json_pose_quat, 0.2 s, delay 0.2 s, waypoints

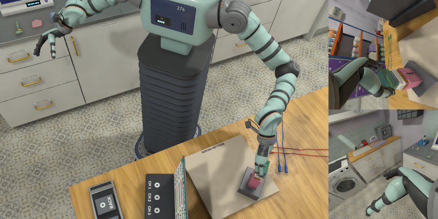R 402 -390 1259, 81 10 -58, -8 -96 -28, 81, tips 13 -10 103, 18 89 104, 3 90 105. L 415 514 1052, -7 37 -93, -100 2 8, 48, tips 11 -9 105, 17 -69 105, 3 -69 104. Base. Camera 986 329 2040, -55 -21 -81, -38 92 2
{"right": {"position": [0.402, -0.390, 1.259], "rotation": [0.109, -0.884, 0.101, -0.444], "gripper": 0.081, "thumb": [0.013, -0.010, 0.103], "index": [0.018, 0.089, 0.104], "middle": [0.003, 0.090, 0.105]}, "left": {"position": [0.415, 0.514, 1.052], "rotation": [0.105, -0.680, 0.708, 0.160], "gripper": 0.048, "thumb": [0.011, -0.009, 0.105], "index": [0.017, -0.069, 0.105], "middle": [0.003, -0.069, 0.104]}, "base": [0.000, 0.000, 0.000]}

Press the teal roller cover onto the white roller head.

{"right": {"position": [0.403, -0.389, 1.259]}, "left": {"position": [0.413, 0.517, 1.028], "rotation": [0.101, -0.679, 0.709, 0.164], "gripper": 0.033, "thumb": [0.015, -0.043, 0.096], "index": [0.017, -0.049, 0.101], "middle": [0.003, -0.058, 0.103]}, "base": [0.000, 0.000, -0.001]}
